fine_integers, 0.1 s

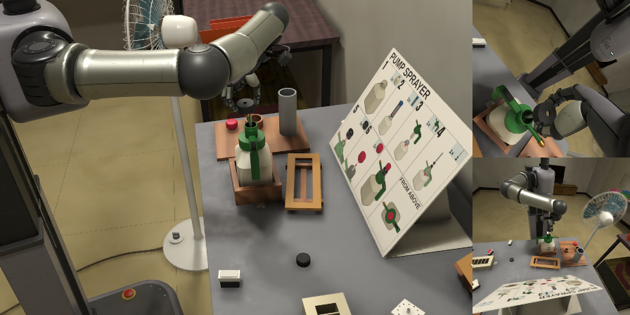R 454 -103 237, 11 -2 -99, -98 18 -11, 35, tips 14 14 104, 20 62 105, 5 62 105, -8 36 47. Base. Camera 131 -1023 796, 24 77 -59, 93 -35 -8
45355,-10301,23666,-19560,23598,-1357,3474,1359,1444,10436,2019,6180,10549,507,6177,10523,-826,3572,4682,0,0,0

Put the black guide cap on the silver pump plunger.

45922,-11170,22182,-19661,23725,-1010,1999,1468,2762,10227,1892,5446,10436,505,5438,10329,-824,3575,4674,3,0,0
